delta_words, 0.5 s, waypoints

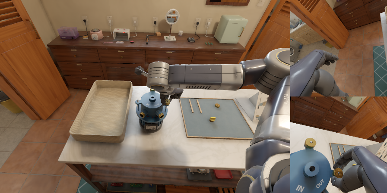R 101 437 416, 0 100 1, 63 -1 78, 19, tips 16 29 124, 24 60 125, 6 65 125, -10 43 56, -22 42 51. L -491 334 181, 0 100 0, 53 0 -85, 96, tips 15 12 123, 21 -106 124, 4 -106 125, -13 -107 122, -28 -104 102. Base. Head -12 45. Camera 641, 1 70 71, 100 -1 0

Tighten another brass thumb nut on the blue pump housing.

R right 3 near 2 cw 1 open 10t500495500i500506500m500504500r500500500l500500500 L right 2 up 1 near 1 tipaway 0 B500500500
